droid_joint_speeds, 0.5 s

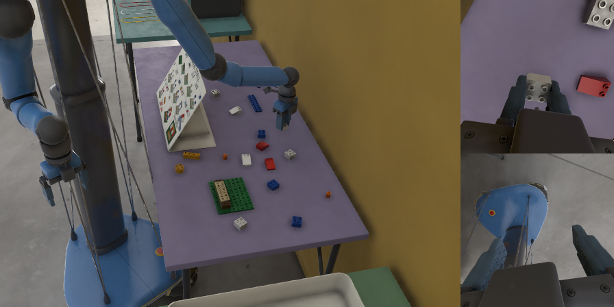R joints 6 -32 143 0 -111 -6, 229 -230 994, 0 0 -100, 0 -100 0, 94. L joints 70 22 57 0 -79 -67, 248 663 826, 0 0 -100, 5 -100 0, 31. Torso joints 802. Base. Camera 1223 -549 1969, -55 53 -65, 66 75 4

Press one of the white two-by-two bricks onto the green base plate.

[0.00, 0.00, 0.00, 0.00, 0.00, 0.00, 0.00, -0.43, -0.33, 0.59, 0.00, -0.27, 0.08, 1.00, 0.000, 0.000, 0.000, 0.000]
